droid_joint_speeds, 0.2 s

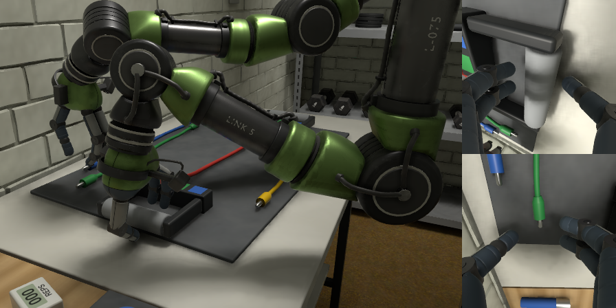R joints -48 51 44 -33 -64 -130, 616 276 82, 9 1 -100, -99 -7 -9, 45, tips 0 -32 145, 12 31 147, -12 31 147. L joints 25 -5 124 -12 -104 -113, 417 335 34, 19 -40 -90, -2 91 -41, 52, tips 0 35 145, 12 -34 146, -12 -34 147. Torso joints 588. Base. Camera 34 751 349, 45 -81 -36, -87 -49 1

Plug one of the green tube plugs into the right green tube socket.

[0.01, -0.05, 0.01, -0.02, 0.05, 0.02, 0.64, 0.000, 0.011, 0.000, 0.000, -0.008, 0.001, 0.000, -0.008, 0.001, 0.00, 0.00, 0.00, 0.00, 0.00, 0.00, 0.60, 0.000, -0.012, 0.003, 0.000, 0.011, 0.000, 0.000, 0.010, 0.000, 0.000, 0.000, 0.000, 0.00]
